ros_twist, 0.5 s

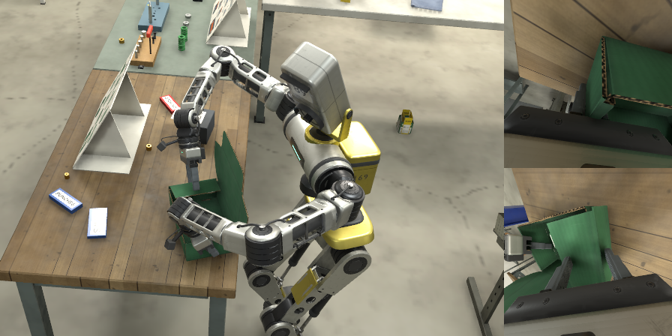R 397 -109 947, -2 52 -85, 4 -85 -52, 61. L 381 117 883, -46 -2 -89, 3 -100 0, 9. Base. Camera 671 1251 2199, -25 -72 -65, -96 26 7

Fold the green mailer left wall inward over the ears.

right_twist: {linear: {x: -0.008, y: 0.019, z: -0.045}, angular: {x: -0.72, y: 0.32, z: 0.06}}
right_gripper: {position: 0.055}
left_twist: {linear: {x: 0.000, y: 0.000, z: 0.000}, angular: {x: 0.00, y: 0.00, z: 0.00}}
left_gripper: {position: 0.007}
cmd_vel: {linear: {x: 0.000, y: 0.000}, angular: {z: 0.000}}
